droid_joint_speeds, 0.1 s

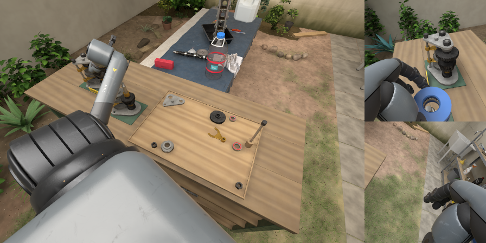R joints 5 135 -29 134 70 -17 62, 486 -379 332, 0 0 -100, 100 0 0, 96, tips 17 -13 122, 29 106 123, 6 107 125, -18 107 121. L joints -10 33 39 102 1 -86 93, 329 737 247, 42 16 -89, 46 -88 6, 35, tips 17 -11 124, 26 -79 125, 6 -45 63, -14 -43 57. Torso joints 815. Base. Head 43 54. Camera 104 51 720, 43 40 -81, 68 -73 0

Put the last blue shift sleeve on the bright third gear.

[0.01, 0.00, -0.01, 0.00, -0.01, 0.00, 0.01, 0.00, 0.000, 0.000, 0.000, 0.000, 0.000, 0.000, 0.000, 0.000, 0.000, 0.000, 0.000, 0.000, -0.05, 0.00, 0.06, -0.09, 0.05, 0.12, -0.04, 0.80, 0.000, 0.000, 0.000, 0.000, 0.000, 0.000, 0.000, 0.000, 0.000, 0.000, 0.000, 0.000, 0.001, 0.000, 0.000, 0.00, 0.00, 0.00]
